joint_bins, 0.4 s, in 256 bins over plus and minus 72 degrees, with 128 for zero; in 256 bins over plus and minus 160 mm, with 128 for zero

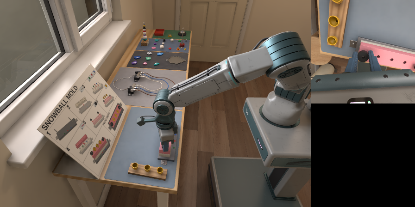R joints -50 47 -45 97 40 54 158, 567 183 73, 0 0 -100, 21 -98 0, 25. Torso joints 474. Base. Camera 556 713 740, 6 -76 -64, -100 -6 -3

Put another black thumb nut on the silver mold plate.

128 128 128 128 128 128 131 30 128 128 128 128
